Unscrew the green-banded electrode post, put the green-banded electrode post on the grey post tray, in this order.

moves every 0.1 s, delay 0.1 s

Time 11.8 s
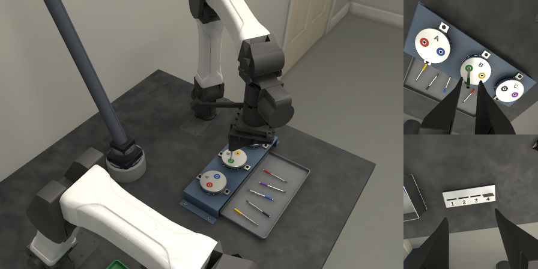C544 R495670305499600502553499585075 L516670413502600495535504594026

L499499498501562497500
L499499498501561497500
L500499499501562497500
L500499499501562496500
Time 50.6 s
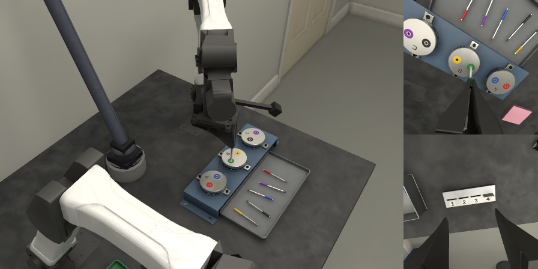C544 R495670305499600502553499585075 L515668412501600494473494404004

hold
hold
L502500502500488500507
L502500502500465501500
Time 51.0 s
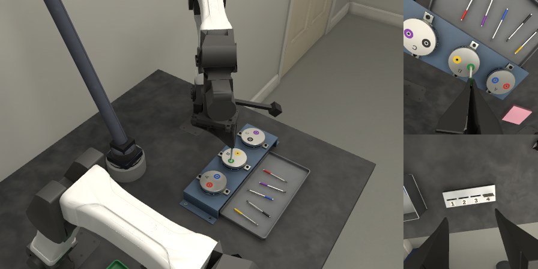C544 R495670305499600502553499585075 L515668412501600494473494404004

L503501502501447502500
L503500502501438503500
L502500503501438503500
L502500502501437503500
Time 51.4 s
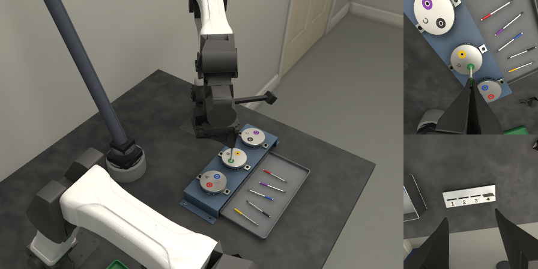C544 R495670305499600502553499585075 L515669412500600493530493405004

L503499502501437503500
L502499502501438503500
L502499502501438503500
L502499502501437503500
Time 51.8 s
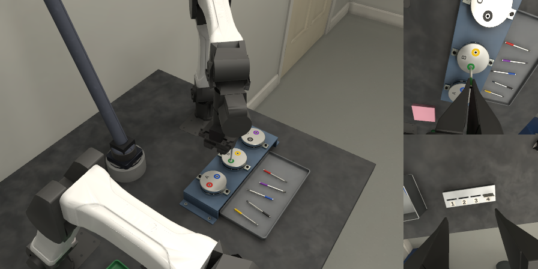C544 R495670305499600502553499585075 L515669412501600493591497459004

L501499501501437503500
L500499501501438504500
L500499501500438504500
L500499501500438504500
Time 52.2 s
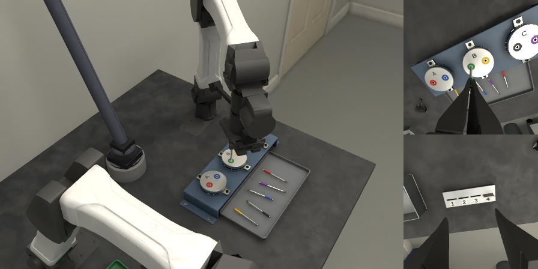C544 R495670305499600502553499585075 L515669412502600493591501541004

L499499502500438504500
L498499501499438505500
L499500501498437504500
L498500500498438504500
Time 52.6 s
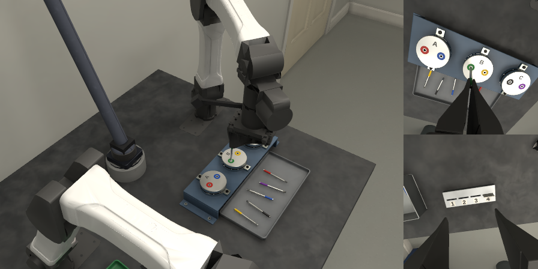C544 R495670305499600502553499585075 L516669412502600495531504595004

L498501500498438504500
L498501500498438505500
L498502500498451504522
L499502500499474503500
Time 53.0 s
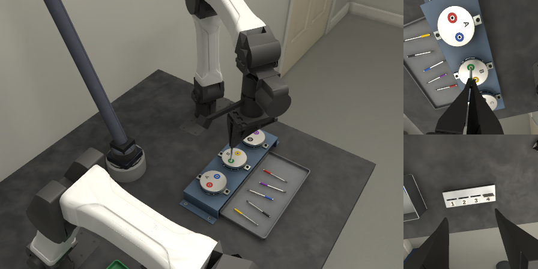C544 R495670305499600502553499585075 L516669412503600495449506586004

L499501499500503501500
L498500499500533499500
L498499498500553498500
L499498496500560498500
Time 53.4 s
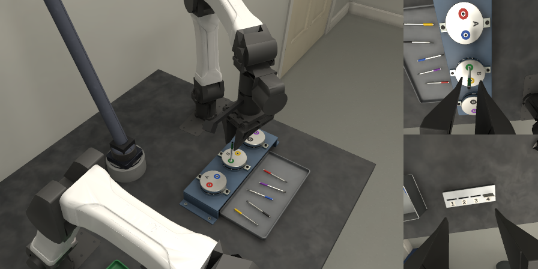C544 R495670305499600502553499585075 L516669413502600495446505584026

L500497496500561497500
L501498497500561497500
L500498497500561497500
L499499498501561497500
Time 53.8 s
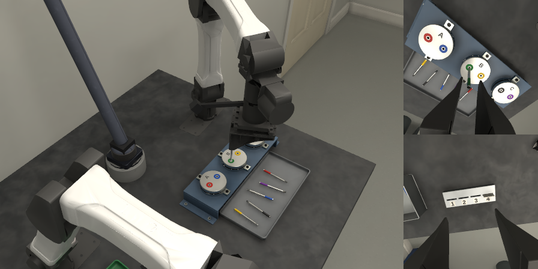C544 R495670305499600502553499585075 L516669413502600495525505597026

L499499498501562497500
L500499499501562497500
L500499499501561497500
L500499499501562496500
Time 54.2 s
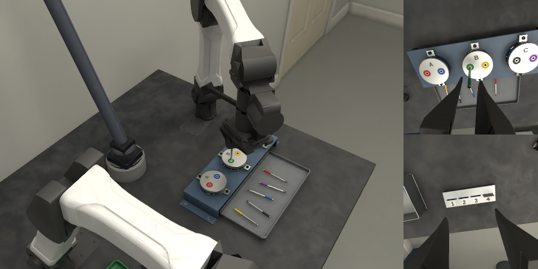C544 R495670305499600502553499585075 L515669413501600494588502547026

L500499499502562496500
L500499500502562496500
L500499502502561496500
L500499504501561496500
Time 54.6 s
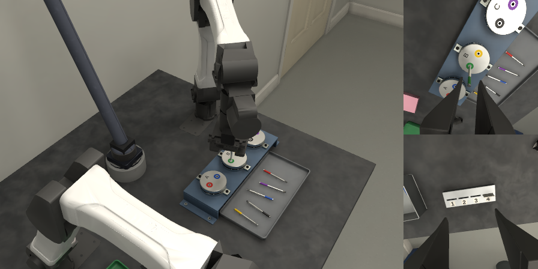C544 R495670305499600502553499585075 L515668411501600494594497465026

L500498503501561496500
L501498503500561496500
L501499503500562495492
L501499503500562495500
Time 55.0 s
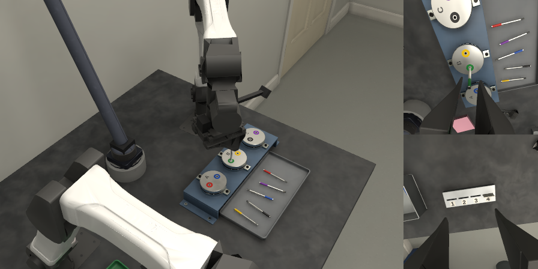C544 R495670305499600502553499585075 L515668412500600494538495407026

L500499502501549496500
L500499501501527498500
L500500502
L501500503500502499500
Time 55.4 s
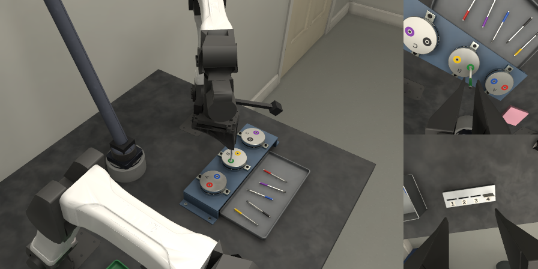C544 R495670305499600502553499585075 L515668412501600494474494404018

hold
hold
hold
L501500503500501499488
L501501503500497499500
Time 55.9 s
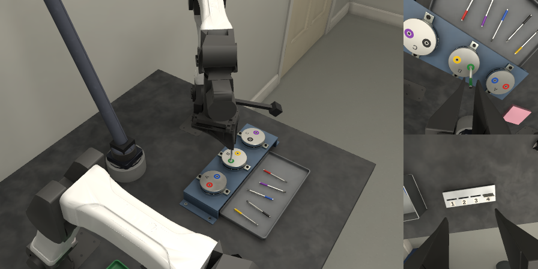C544 R495670305499600502553499585075 L515668412501600494473494404018

L502501502500478501500
L502501503500456502497
L502501502501444502500
L502501502501441502500
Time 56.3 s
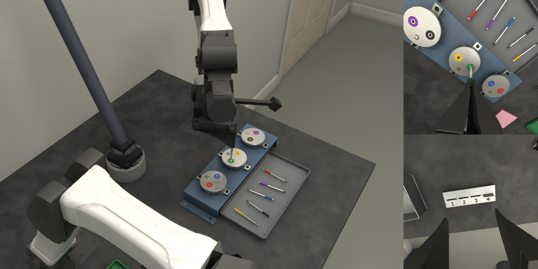C544 R495670305499600502553499585075 L515668412500600493500493400004

L501500502501440503507
L502500502501439503500
L502500501501440503500
L501500501501439504500
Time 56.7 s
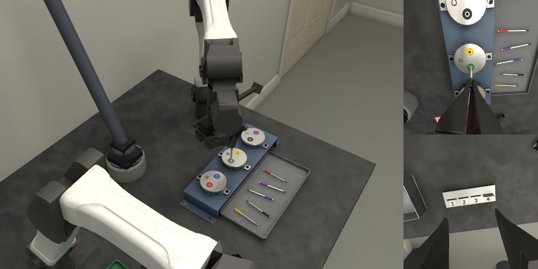C544 R495670305499600502553499585075 L515669412501600493572495431004

L501499501500439504500
L501499501500440503500
L501499500500440503500
L501499500500440504500
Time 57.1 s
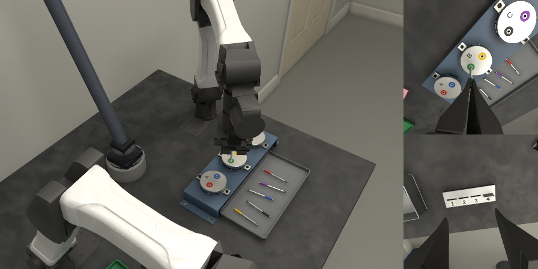C544 R495670305499600502553499585075 L515669412502600493600499505004

L500499500500441505500
L500499501500440505500
L499499501499440504500
L499500500499440504500
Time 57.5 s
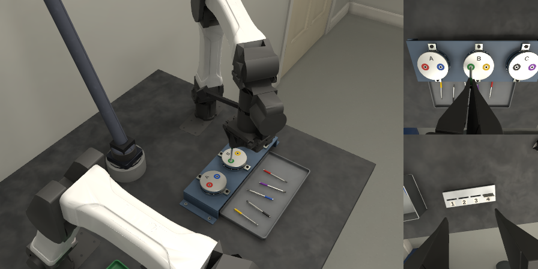C544 R495670305499600502553499585075 L516669412502600494565503576004

L499500500498440504500
L499500500498441504500
L498501499498441504500
L499501499498443505522
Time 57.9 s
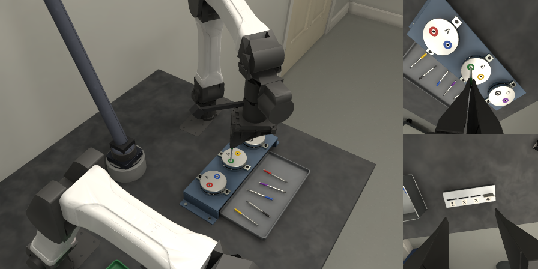C544 R495670305499600502553499585075 L516669412503600495490505599004

L499501499498462504500
L498501499499487502500
L499501499500518500500
L499500499500542498500
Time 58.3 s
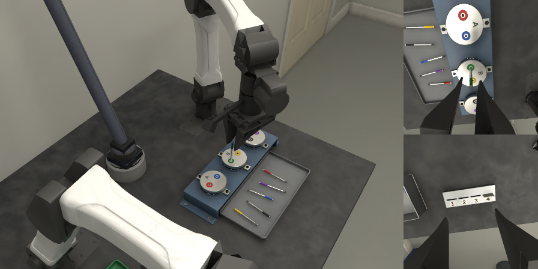C544 R495670305499600502553499585075 L516669412502600495442505582026

L499499497500555498500
L501498496499558498500
L500498496499560497500
L499498497500561497500
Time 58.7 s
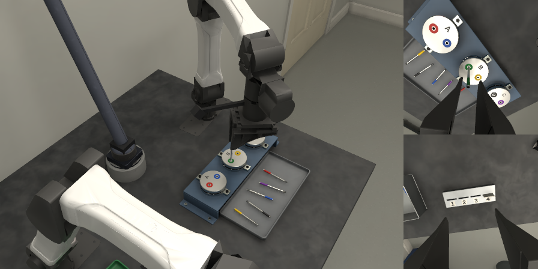C544 R495670305499600502553499585075 L516669413502600495504505600026

L498499497500560497500
L499499497500560497500
L500499498501560497500
L500499497501560497500
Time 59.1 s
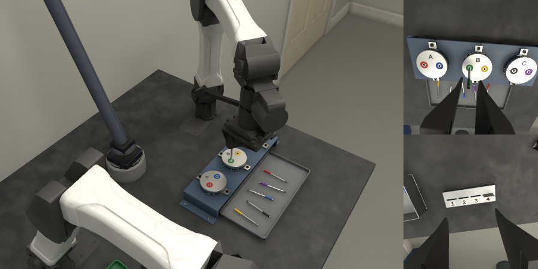C544 R495670305499600502553499585075 L515669413502600494575503566026

L500499498501560497500
L500499499501560496500
L500500499501560496500
L500500502501560496500
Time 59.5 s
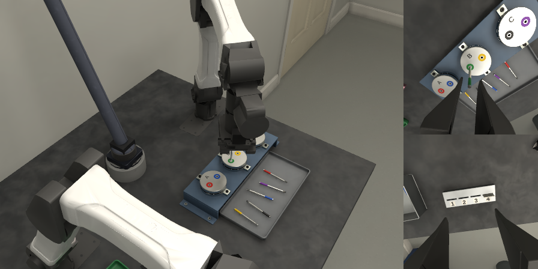C544 R495670305499600502553499585075 L515668412501600494600498491026

L500499503501561496500
L501497502500561496500
L501498501500560496500
L501499502500560496492
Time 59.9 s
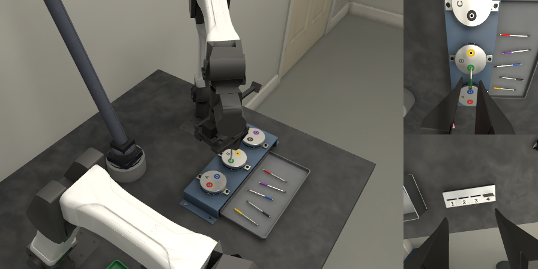C544 R495670305499600502553499585075 L515668412500600495562496422026

L500499502500560496500
L500499501500556496500
L500499501500538497500
hold
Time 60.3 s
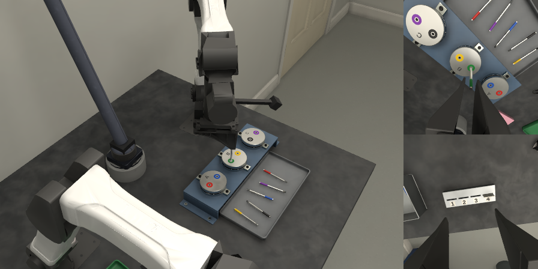C544 R495670305499600502553499585075 L515668412500600494487494401018

L501500503
hold
hold
hold
L501500504500501499488
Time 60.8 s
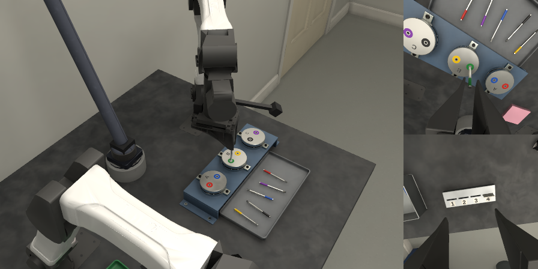C544 R495670305499600502553499585075 L515668412500600494473494404018

L502501505500497499500
L502501504500478500500
L502501503500457502500
L503501503501444503500
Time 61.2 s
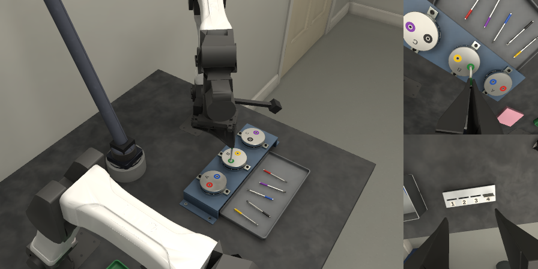C544 R495670305499600502553499585075 L515668412500600492490492401004

L502500503502441503497
L502500503502439502500
L502500503501439502500
L502499503501440503507
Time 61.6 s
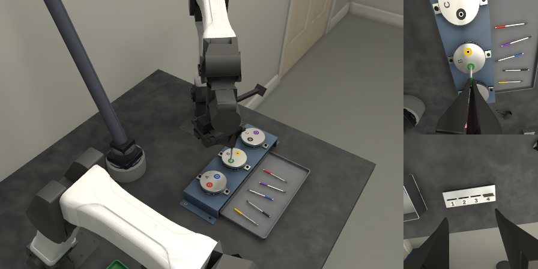C544 R495670305499600502553499585075 L515669412501600493564494424004

L502499503501440504500
L502499502501439504500
L502499502501439503500
L501499502501439504500
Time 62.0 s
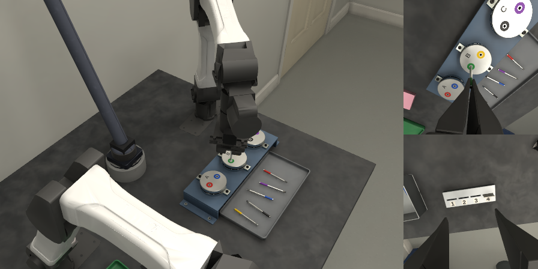C544 R495670305499600502553499585075 L515669412501600492600498493004

L501498502501440504500
L500498502501441504500
L500499501501440504500
L499499501500441504500
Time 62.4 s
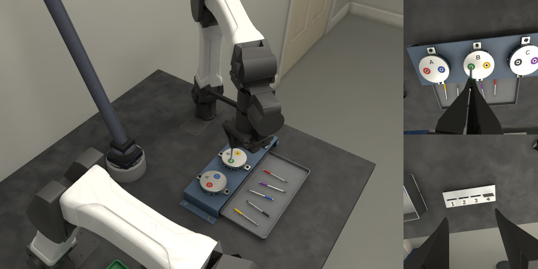C544 R495670305499600502553499585075 L516669412502600494573502568004

L499499501499440504500
L499499501498440504500
L498499501498440504500
L498500500498441504500
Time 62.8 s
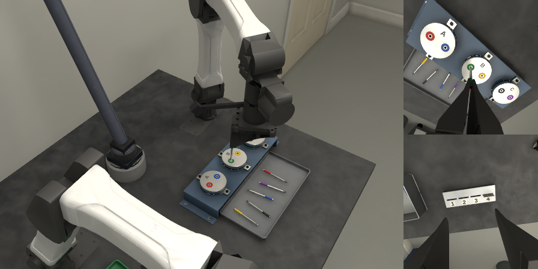C544 R495670305499600502553499585075 L516669412502600495501505600004

L498500500498444504522
L498500500499462503500
L499500500499487502500
L498500500500519500500
